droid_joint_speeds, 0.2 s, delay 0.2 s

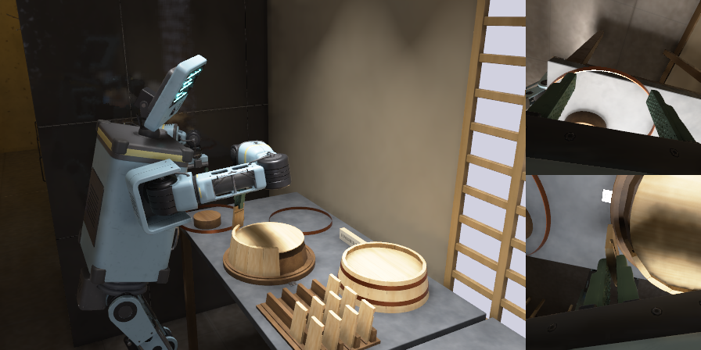R joints 113 17 -95 108 99 -79 68, 373 6 188, -5 10 -99, 36 -92 -11, 10. L joints 104 87 -95 108 -91 84 -68, 371 501 131, 0 -2 -100, 100 2 0, 88. Torso joints 484. Base. Camera -301 -1572 884, 42 85 -32, 89 -45 -1

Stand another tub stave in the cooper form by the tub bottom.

[-0.10, -0.01, -0.07, -0.02, -0.12, 0.07, 0.00, 1.00, 0.00, 0.00, 0.00, 0.00, 0.00, 0.00, 0.00, 0.20, 0.000, 0.000, 0.000, 0.00]
